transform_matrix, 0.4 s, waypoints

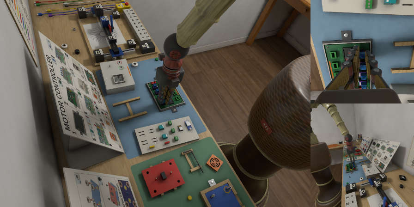R 536 -233 42, 1 0 -100, 99 12 1, 12. Base. Camera 788 252 755, -24 -54 -81, -96 28 10
matrix: -0.124 0.992 0.012 0.536 0.992 0.124 -0.004 -0.233 -0.005 0.012 -1.000 0.042; gripper: 0.012
base: 0.000 0.000 0.000

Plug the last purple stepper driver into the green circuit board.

matrix: -0.125 0.992 0.007 0.535 0.992 0.125 0.001 -0.232 0.001 0.007 -1.000 0.036; gripper: 0.007
